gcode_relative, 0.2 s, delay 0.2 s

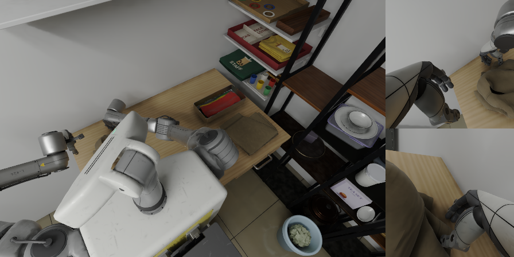R 761 -37 26, -13 -8 -99, 84 53 -15, 37, tips 14 24 134, 25 77 135, 6 78 135, -11 78 131. L 601 172 242, 0 0 -100, -100 0 0, 49, tips 13 -18 134, 25 -83 135, 6 -84 135, -12 -84 132. Base. Camera -95 6 1087, 45 -34 -83, -59 -81 2

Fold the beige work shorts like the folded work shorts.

T1 G91 G1 X-0.1 Y0.5 Z-1.7
T2 G91 G1 X0.0 Y0.0 Z0.0 A0.0 B0.0 C0.0 S49.5
